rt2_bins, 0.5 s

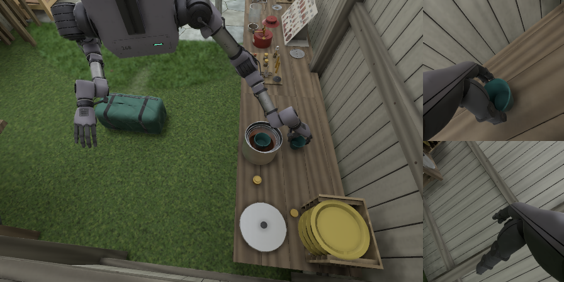R 285 -303 1094, 52 -19 -83, 84 26 47, 96, tips 15 -12 123, 26 105 124, 5 106 125, -16 106 122, -40 102 103. L 338 701 880, 0 0 -100, -25 -97 0, 73, tips 14 -4 125, 25 -91 125, 5 -92 126, -11 -40 60, -27 -38 55. Base. Camera 838 154 1867, -50 7 -86, 16 99 -2

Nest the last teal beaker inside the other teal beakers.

0 128 128 128 128 128 128 0 128 128 128 128 128 128 128 128 128 128 128 128 128 128 128 142 106 192 128 128 128 102 129 127 128 128 128 128 128 128 128 128 127 126 128 127 125 128 128 128
